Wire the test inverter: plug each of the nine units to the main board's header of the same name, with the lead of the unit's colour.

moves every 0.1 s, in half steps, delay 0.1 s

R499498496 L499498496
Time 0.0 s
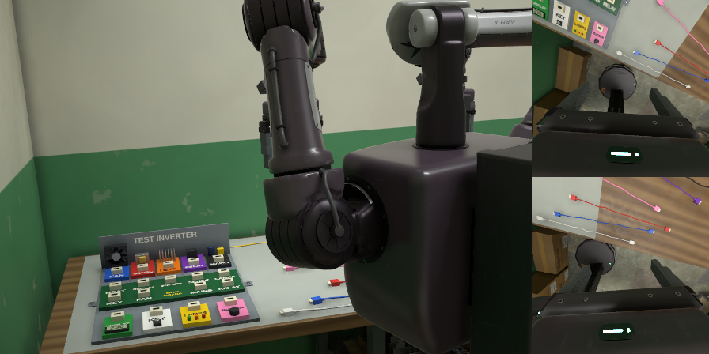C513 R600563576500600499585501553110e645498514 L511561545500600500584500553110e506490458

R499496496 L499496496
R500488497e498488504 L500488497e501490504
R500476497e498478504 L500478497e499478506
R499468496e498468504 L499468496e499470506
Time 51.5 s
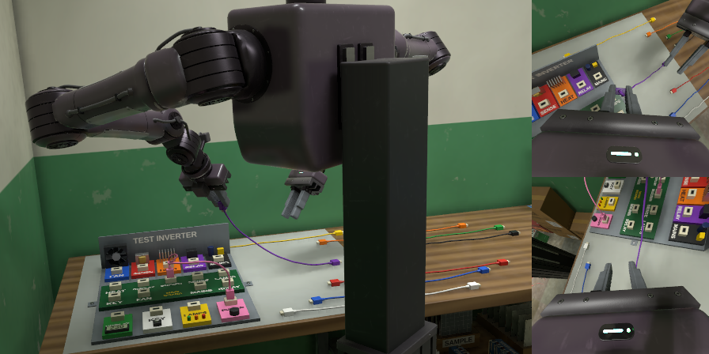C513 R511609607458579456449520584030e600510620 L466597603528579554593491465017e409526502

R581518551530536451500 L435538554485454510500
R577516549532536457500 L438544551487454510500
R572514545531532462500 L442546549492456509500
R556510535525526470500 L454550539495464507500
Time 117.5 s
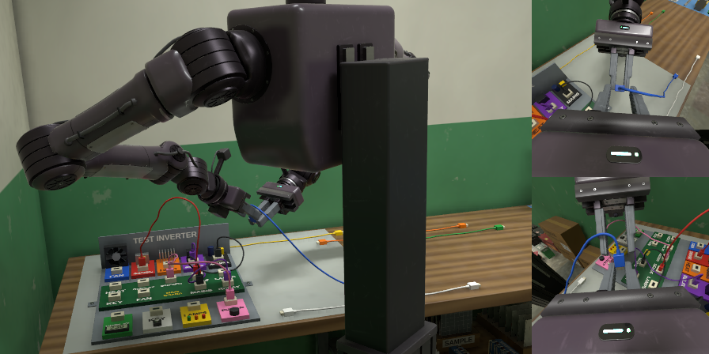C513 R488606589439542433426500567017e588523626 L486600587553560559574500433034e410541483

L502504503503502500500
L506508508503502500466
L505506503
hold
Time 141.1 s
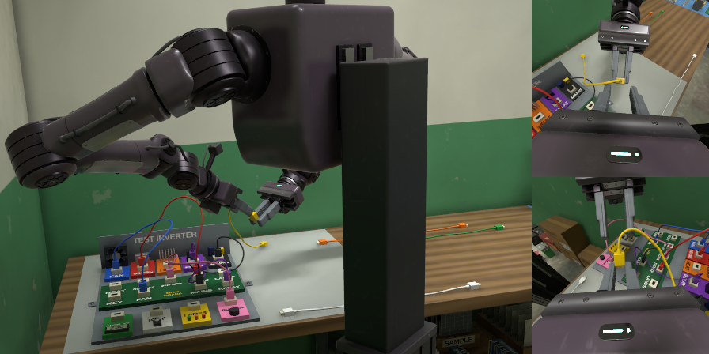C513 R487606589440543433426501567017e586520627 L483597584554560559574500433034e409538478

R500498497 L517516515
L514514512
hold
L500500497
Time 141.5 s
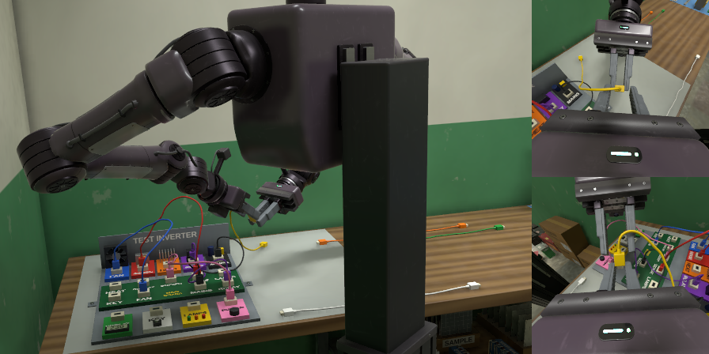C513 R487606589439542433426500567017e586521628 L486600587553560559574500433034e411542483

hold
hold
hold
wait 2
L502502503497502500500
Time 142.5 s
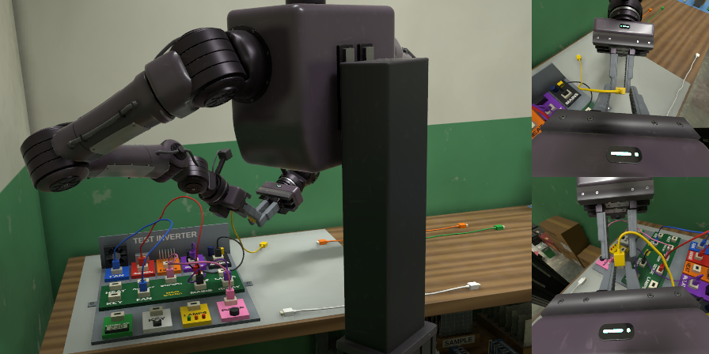C513 R487606589439543433426500567017e586521628 L487601589554562557573499432034e411542486

hold
hold
R500498497500500500513
hold
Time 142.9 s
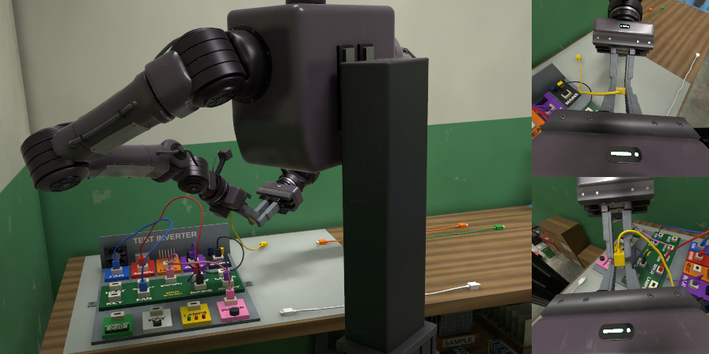C513 R487606589439543433426500567017e586521628 L487601589554562557573499432017e411542486

hold
hold
hold
hold
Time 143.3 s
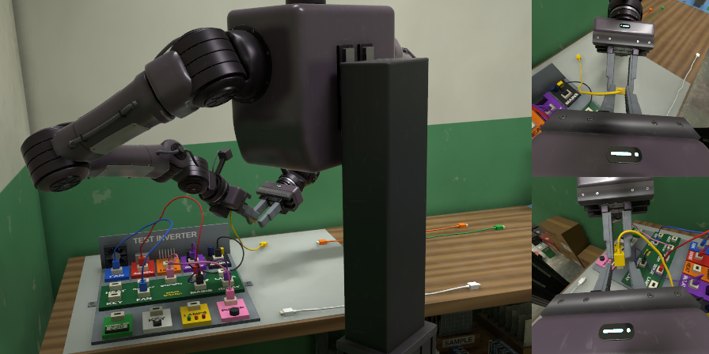C513 R487606589439542433426500567030e586521628 L487601589554562557573499432017e411542486

R503498500 L498496494
R514490514501500502500 L489488489497498500500
R524484530507498502500 L477478487494494499500
R525490544523486507500 L472478499487482503500e489476506
R518500555541474513500 L468484515477472506500
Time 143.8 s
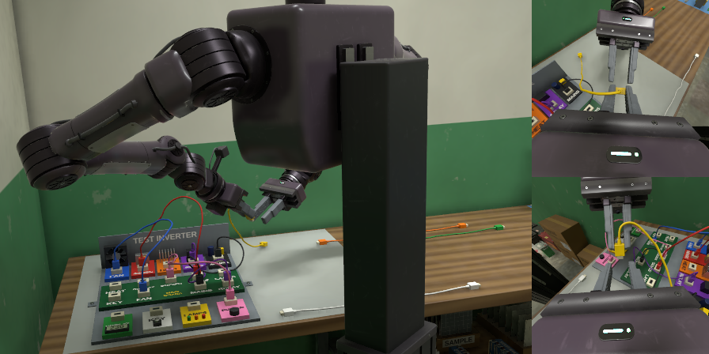C513 R490604593439543433425498567030e589518627 L484599587553563557574497433017e410540484

R507508561552468518500 L467490526474464505500
R503514562556464517530 L465496530475460507500
R504514560556460517500 L467506526476458509500
R506512559555458515500 L472520519479456509500
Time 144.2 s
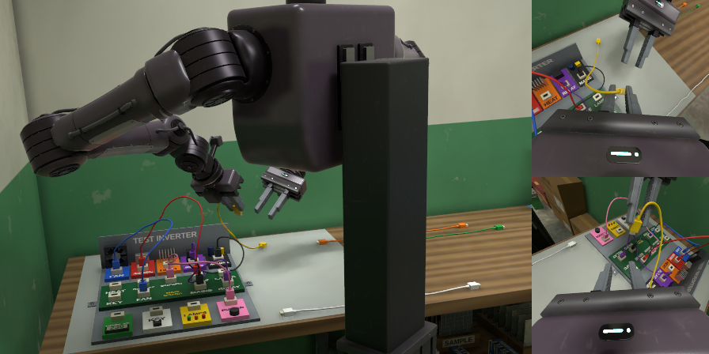C513 R493606606448560440415468541030e587516628 L477597593535575555589491456017e410537492

R505512558553456512500 L475530517483456508500
R503512559551452510500 L476536514485456510500
R504512560550450509500 L474538515487454510500e528512555
R504510560546448507500e460488517 L477540516490456510500e530514550
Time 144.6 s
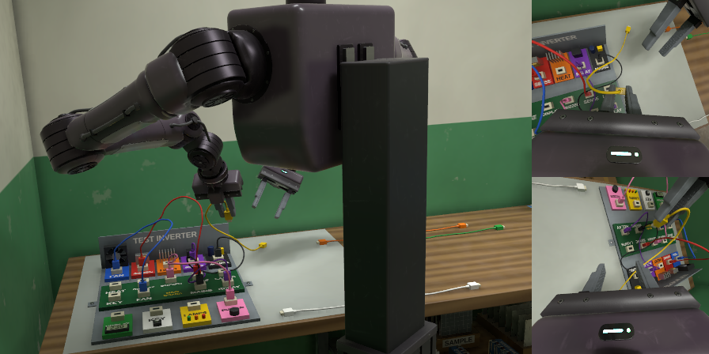C513 R494609620460578452413452494060e583514630 L471603598512585552599493490017e414539503

R506510562544446504500 L481548512493464508500e533522538
R504510563544444501500 L487556506495472507500e528524526
R506510559542442498500 L490558500498482504500e521522514
R504508560538440496500 L496558498500492500500e515518503
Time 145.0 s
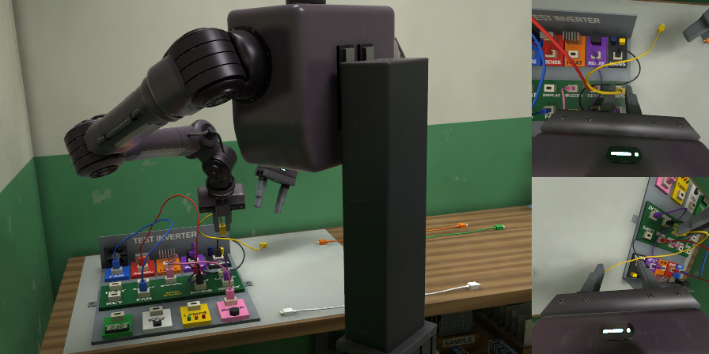C513 R495612635474591468428459444060e575512633 L466615601492588547598500518017e421543512

R506508562535440493500 L499558498500498500500e511514501
R506506562533440490500 L500556497e512514503
R507506558530442489500 L500548497e510512503
R505506552525446490500 L500538497e508508504
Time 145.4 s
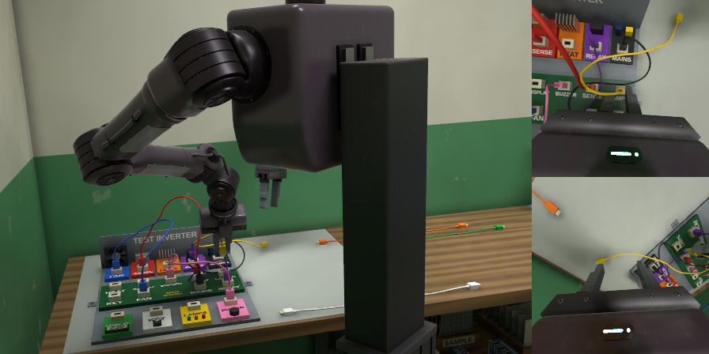C513 R496614650490598485462482409060e564509636 L465628601489588546598500522017e424547512

R504504540520458490500 L502520496
R502500529515470493500
R501498512508484497500 L500498497
R501498502
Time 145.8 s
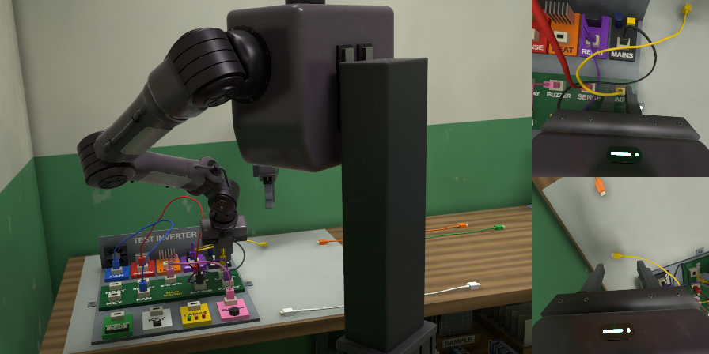C513 R497616660500600499494499400060e557507637 L465634601490588546598500522017e425548512

hold
hold
hold
L500498497
R501498494
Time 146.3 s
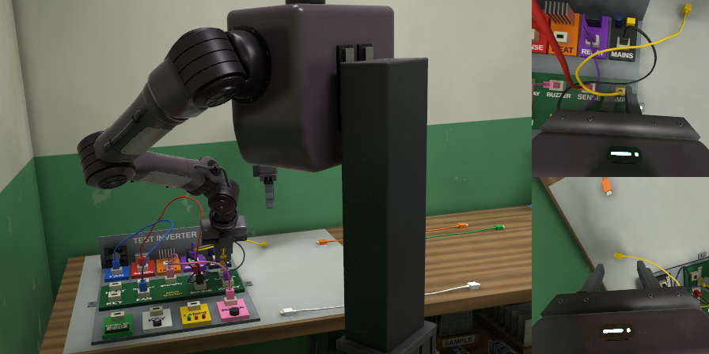C513 R497616660500600500496500400060e556507637 L466634601490588546598500522017e425548512

hold
hold
hold
R499504498501516502470 L500506497
R497512500503534500500 L500512497498500501500
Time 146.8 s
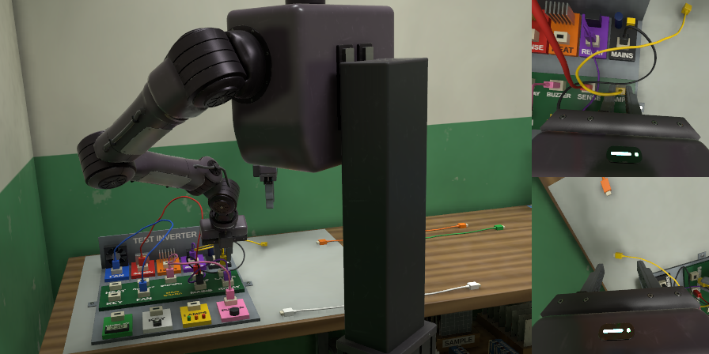C513 R497616660500600500496500400060e556507637 L466633601490588546598500522017e425548512

R494518502503548500500 L500512497
R492524503504560502500 L500510497
R491526505502568503500 L499510496
R491526505502570503500 L501512494
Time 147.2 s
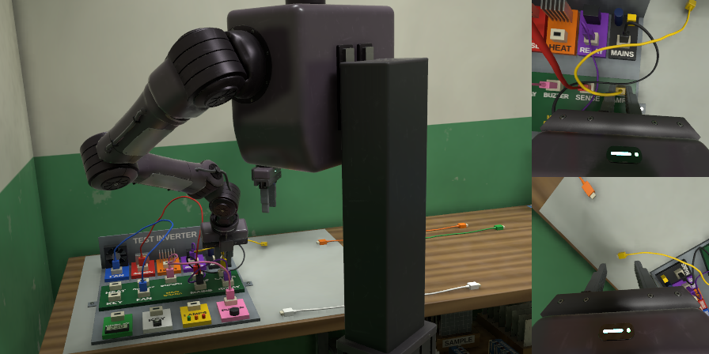C513 R496620661500600502461501408043e555511637 L466636602489589545598501522017e426549513

R491528505505570503500 L501516494
R491528505504570505500e479522499 L499522496
R491528507504572505500e482522496 L501526494
R492528509504570505500 L501524494
